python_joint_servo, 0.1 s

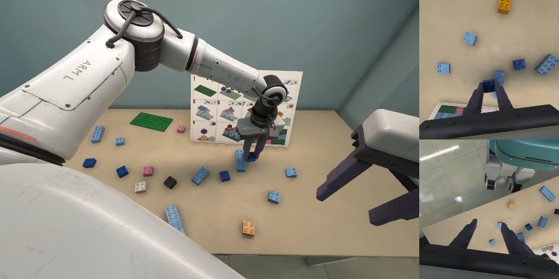R joints 107 37 -83 118 -69 99 -97, 349 -120 233, 0 0 -100, 0 100 0, 70. L joints 106 15 -122 82 -69 65 -83, 511 81 56, 1 -1 -100, -63 78 -1, 30. Torso joints 294. Base. Head 30 47. Camera 139 40 504, 60 34 -73, 50 -87 0
right.servo_j([1.872, 0.645, -1.442, 2.058, -1.209, 1.722, -1.685])
right.gripper.move(0.070)
left.servo_j([1.849, 0.264, -2.138, 1.429, -1.209, 1.134, -1.451])
left.gripper.move(0.030)
torso.move(0.294)
base.move(0.000, 0.000, 0.000)
head.move(0.524, 0.813)

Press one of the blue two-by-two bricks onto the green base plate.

right.servo_j([1.875, 0.644, -1.440, 2.055, -1.206, 1.725, -1.684])
left.servo_j([1.920, 0.394, -2.199, 1.545, -1.206, 1.118, -1.369])
left.gripper.move(0.000)
torso.move(0.293)
